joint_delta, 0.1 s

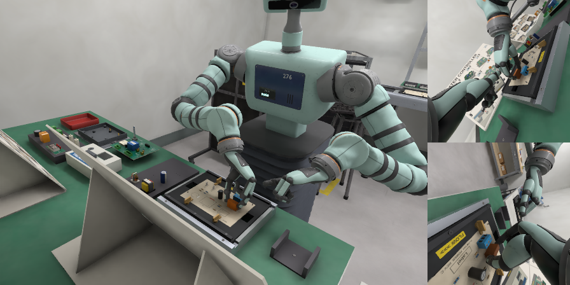R joints 71 14 -50 86 65 -73 -6, 538 140 51, 47 2 -88, -1 100 2, 12, tips 13 22 104, 13 57 106, 5 37 57. L joints 14 48 -3 133 55 -68 29, 491 245 65, 42 -5 -91, -80 45 -39, 0, tips 54 -81 67, 19 -43 63, 4 -43 66. Torso joints 176. Camera 972 413 448, -70 -56 -43, -65 76 7

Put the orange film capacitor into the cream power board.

R499499499499499501500488t500503499i500497499m500500500 Lt500500500i500500500m500500500
